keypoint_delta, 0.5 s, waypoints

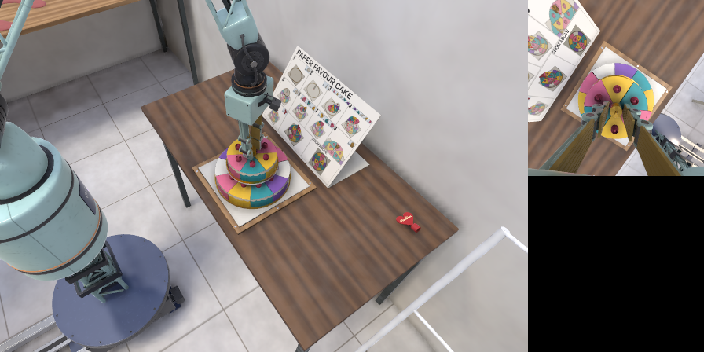R -36 806 707, 0 100 0, -51 0 -86, 36. Base. Camera 971, 0 80 60, 100 0 0

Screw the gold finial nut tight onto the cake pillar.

R499500500458500506543500494 B500500500
